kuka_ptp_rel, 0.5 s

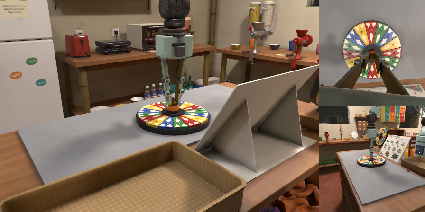R joints 3 47 107 0 26 11, 782 -34 108, 0 0 -100, -23 -97 0, 27. Torso joints 249. Base. Camera 6 592 431, 76 -55 -34, -59 -81 -1

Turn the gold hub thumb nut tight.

PTP_REL {A1 -0.01, A2 0.00, A3 0.04, A4 0.02, A5 -0.10, A6 43.19}
GRIP(14.0)
